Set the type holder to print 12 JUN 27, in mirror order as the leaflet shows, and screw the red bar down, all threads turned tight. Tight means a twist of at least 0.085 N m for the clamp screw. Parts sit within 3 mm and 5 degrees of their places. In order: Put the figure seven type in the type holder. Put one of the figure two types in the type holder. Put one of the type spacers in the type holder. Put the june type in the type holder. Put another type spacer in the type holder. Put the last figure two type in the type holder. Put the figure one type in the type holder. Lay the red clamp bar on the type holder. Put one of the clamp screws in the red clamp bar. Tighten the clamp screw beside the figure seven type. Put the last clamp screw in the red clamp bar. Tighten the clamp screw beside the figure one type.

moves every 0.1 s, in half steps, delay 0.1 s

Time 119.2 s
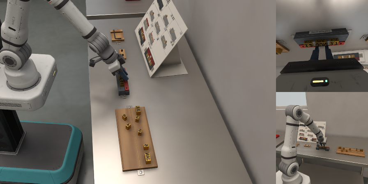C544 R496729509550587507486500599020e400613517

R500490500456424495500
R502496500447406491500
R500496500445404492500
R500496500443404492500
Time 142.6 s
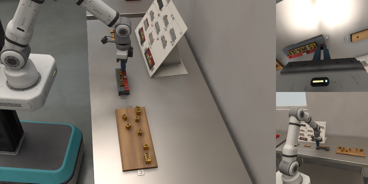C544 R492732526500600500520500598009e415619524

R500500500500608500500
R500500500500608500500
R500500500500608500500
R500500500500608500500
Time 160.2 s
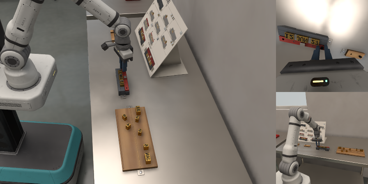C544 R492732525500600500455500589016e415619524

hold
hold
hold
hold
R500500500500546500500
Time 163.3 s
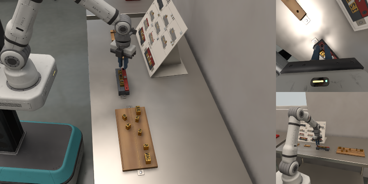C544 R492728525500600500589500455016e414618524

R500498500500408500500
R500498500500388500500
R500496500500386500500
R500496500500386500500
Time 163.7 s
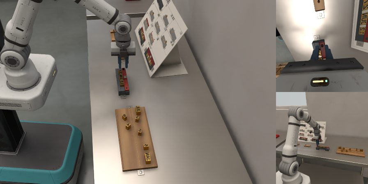C544 R492728525500600500599500517020e414618524

R500496500500388500500
R500498500500388500500
R500498500500388500500
R500496500500388500500
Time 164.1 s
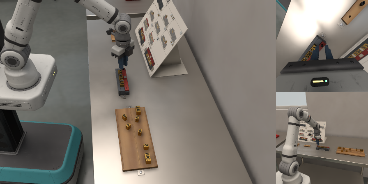C544 R492727525500600500545500589020e413618524

R500496500500388500500
R500496500500386500500
R500498500500386500500
R500498500500388500500
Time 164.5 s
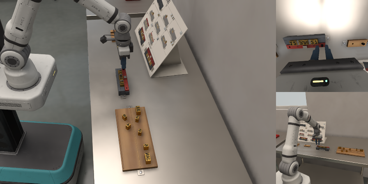C544 R492727525500600500473500596020e413618524

R500498500500388500500
R500496500498388500500
R498494502498394500500
R499490508500430500500
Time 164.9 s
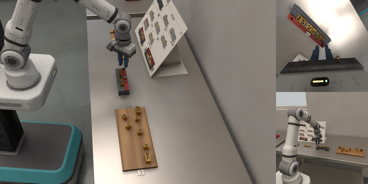C544 R492726525500600500411500546020e413618524

R499486518500468500500
R497488540500482500500
R496492564500480500500
R494498587500476500500
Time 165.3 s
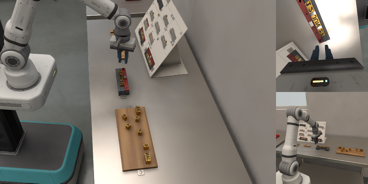C544 R491724532500600500402500519020e411617525

R493504601500472500500
R493506605500468500500
R493506605502468500500
R494510597502472500500
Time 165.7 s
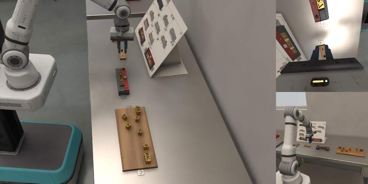C544 R489725556500600500400500495020e412618535

R495514582500476500500
R496520556500480500500
R498524532502486500500
R499520512
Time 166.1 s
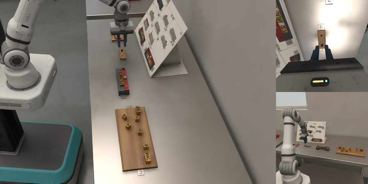C544 R489729569500600500402500480020e415621540

R500512504
R500506500
hold
hold
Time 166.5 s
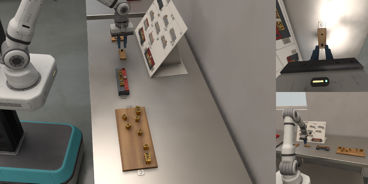C544 R489731569500600500402500480020e415621541

hold
R500500500
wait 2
R498506500
R498512498
R498516498
R500518500
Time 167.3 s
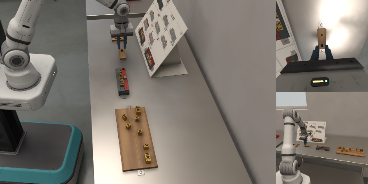C544 R489732569500600500402501480020e416622541

R500516500
R500512500
R500508500
R500506500
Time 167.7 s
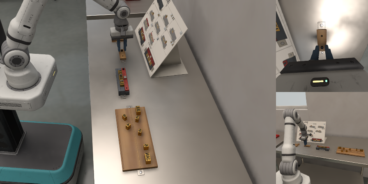C544 R489735569500600500402500480020e417622542

hold
hold
R500498500500500500480
hold
R500500500
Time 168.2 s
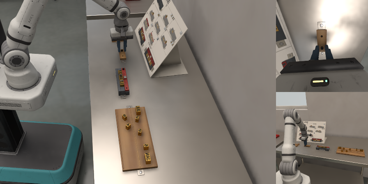C544 R489736569500600500402500480019e418623542

hold
hold
hold
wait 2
R498486500
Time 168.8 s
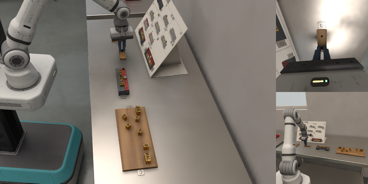C544 R489736569500600500402500480009e418623542

R500472498500498500500
R499456492500490500500
R503450480500482500500
R505454452500476500500
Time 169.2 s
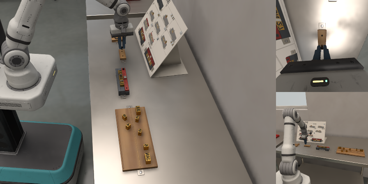C544 R489729568500600500403500475009e415621540

R507466423500470500500
R508482405500468502500
R508494401498468500500
R510500401498466500500
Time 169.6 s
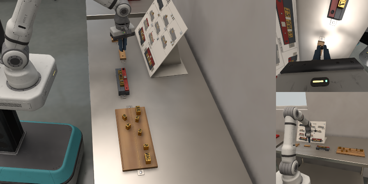C544 R490723549500600501412500452009e411618532

R509498399498466500500
R509498399500466500500
R509498399500466500500
R509498399498466500500
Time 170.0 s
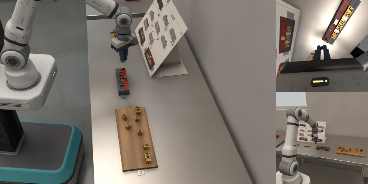C544 R492723530500600501425500434009e412618526

R509498399498466500500
R510498401498466500500
R510500403500468500500
R508502411500470500500
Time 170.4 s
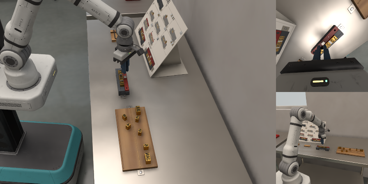C544 R495723506499600501447500415009e414619517

R507506423500474498500
R504512446498480498500
R502516468498488500500
R501514486498494500500
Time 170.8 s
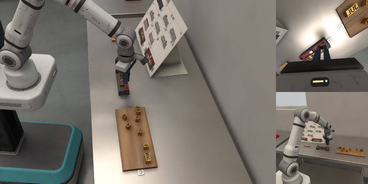C544 R496725494500600500459500409009e416620512

R500510496
R500506500
R500504502
hold
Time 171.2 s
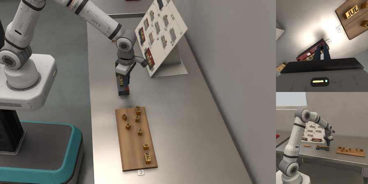C544 R496727493500600500461500408009e418621511

hold
hold
R502500500
R504502500
R504506500
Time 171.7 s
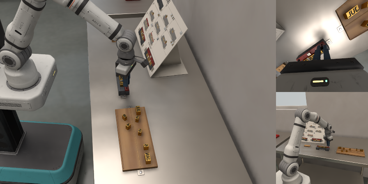C544 R496727493500600500461500408009e418621511

R502510500
R500510500
R500510500
R500510500
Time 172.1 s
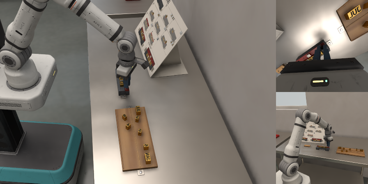C544 R497729493500600500461500408009e419622511

R500510500
R500510500
R500508500
hold
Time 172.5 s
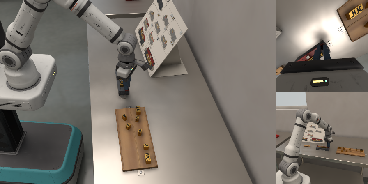C544 R497731493500600500461500408009e420623511

hold
R500504502502544500500
R500504502502588500500
R500504502500606500500
R500504502500608500500
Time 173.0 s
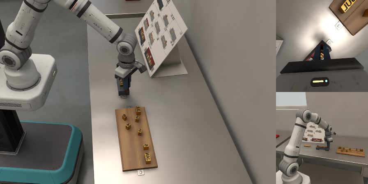C544 R497731493500600500428500431009e420623511

R502504502500608500500
R502504502500608500500
R502504502502608500500
R502504502502608500500
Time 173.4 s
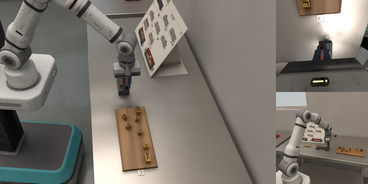C544 R496731493500600500400500503009e420623511

R502504502500608500500
R504504502500608500500
R504504502500608500500
R504504502500608498500
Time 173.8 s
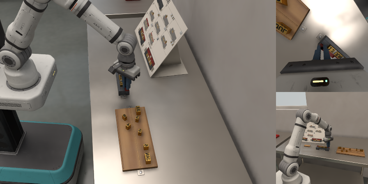C544 R496731493500600500432500573009e420623511

R504504500500608498500
R504504500500608498500
R504504500500608500500
R504504500500608500500
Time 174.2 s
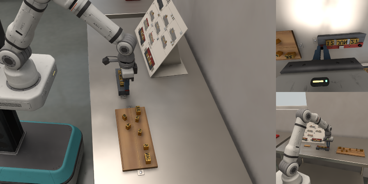C544 R496731493500600500494500600009e420623511

R504504500500610498500
R504504498500610498500
R504504498500608498500
R502504498500608500500
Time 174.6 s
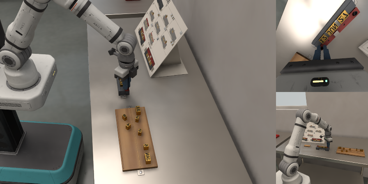C544 R496731493500600500567500574009e420623511

R502504500500608500500
R502504500500602500510
R502504500500564500507
R502504500500524500500
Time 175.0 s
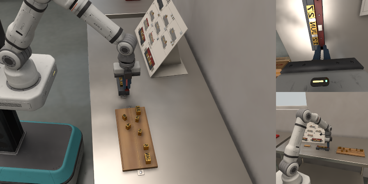C544 R496731493500600500600500500010e420623511

hold
hold
hold
hold
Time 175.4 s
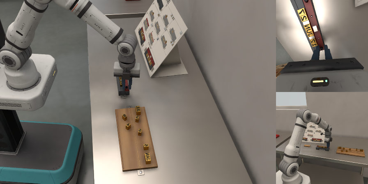C544 R497732493500600500600500495016e420623511

R500486500
R498476500500494500500
R498482500500456498500
R500494500500416500500
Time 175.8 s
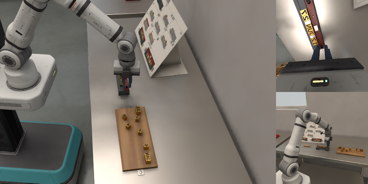C544 R497729493500600500600500501016e419622511

R500500498500398500500
R500500500500394500500
R500500500500392500500
R500500500500392500500
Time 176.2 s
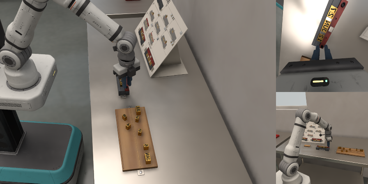C544 R497729493500600500565500576016e419622511

R500500500500392500500
R500498500500394500500
R500498500500394500500
R500500500500392500500
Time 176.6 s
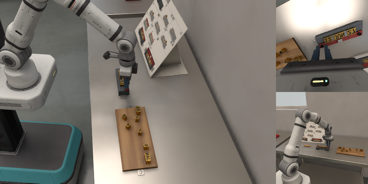C544 R497728493500600500492500600016e419622511

R498500500500392500500
R500500500500394500500
R500500500500394500500
R500500500500392500500
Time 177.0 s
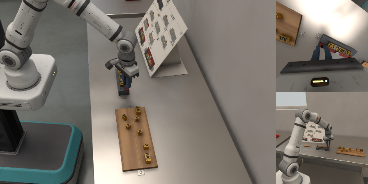C544 R497729493500600500430500572016e419622511

R498500500500392500500
R500500500500392500500
R500500500500394500500
R500500500500394500500
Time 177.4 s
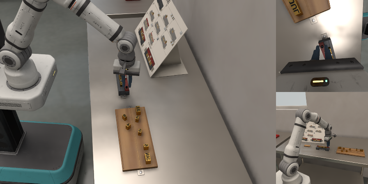C544 R497729493500600500400500500016e419622511

R500498500500392500500
R500498500500392500500
R500500500500394500500
R498502500500400500500
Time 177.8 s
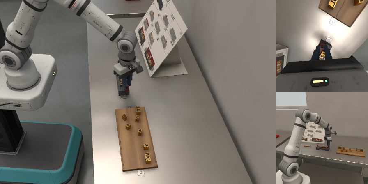C544 R497728493500600500437500422016e419622511

R498510500500436500500
R500518500
R500516500
R500506500
